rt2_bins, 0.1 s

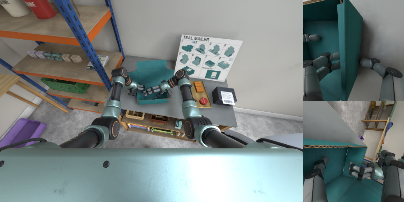R 516 2 76, -19 80 -56, -31 50 81, 126, tips 0 -72 146, 12 74 146, -12 74 147. L 566 95 18, 3 -38 -92, -7 92 -38, 38, tips 0 23 129, 12 -32 131, -12 -31 131. Base. Head 0 60. Camera 114 -1 688, 50 0 -86, 0 -100 0

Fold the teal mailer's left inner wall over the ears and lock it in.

0 128 128 128 128 128 128 0 128 128 128 128 128 128 128 128 128 128 128 130 122 128 128 194 128 124 126 128 131 127 128 132 126 128 128 128 128 128
